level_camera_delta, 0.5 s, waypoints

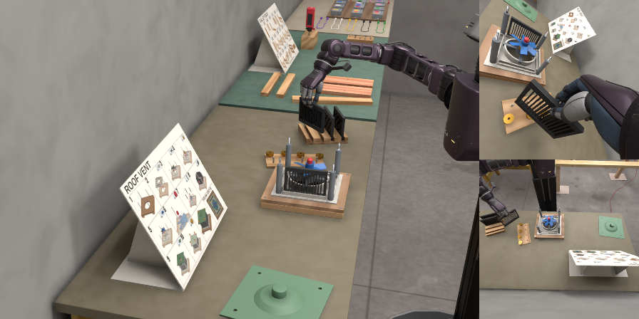R 266 746 2040, 0 100 1, -75 1 -66, 4, tips 14 34 105, 18 52 106, 3 50 105, -8 34 56, -17 33 50. Base. Camera 951, 1 43 90, 100 -2 0

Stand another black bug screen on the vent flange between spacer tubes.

R488456319499435499496t501525488i499489496m501489495r500500500l500500500 B500500500
